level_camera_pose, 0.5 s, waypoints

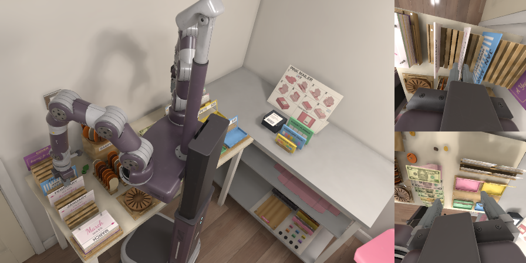R 37 1063 1368, 0 100 0, 44 1 90, 94. L -432 1251 831, -6 100 2, -70 -6 72, 12. Base. Camera 1434, 9 71 70, 99 -13 0
R509766592500600500544501590094 L392813458494600502430494572012 B500500500

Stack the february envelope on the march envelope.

R509766592500600500544500590094 L390814459500600500430500572012
